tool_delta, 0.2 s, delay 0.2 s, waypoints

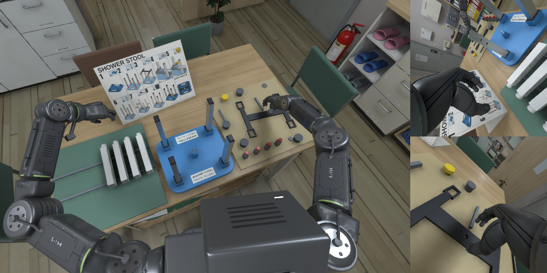R 337 880 629, 0 100 1, -26 -1 96, 46, tips 12 10 104, 20 69 106, 5 69 105, -9 34 56, -18 33 50. L -374 691 438, -15 94 32, -92 -1 -39, 35, tips 13 -16 105, 20 -63 106, 5 -63 106, -8 -34 56, -18 -33 50. Base. Camera 1683, 2 88 47, 100 -2 0

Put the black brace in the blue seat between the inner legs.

R484500498501488500499t501499500i500501500m500501500r500500499l500500500 L500501500500498500501t500500500r500500500l500500499 B500500500
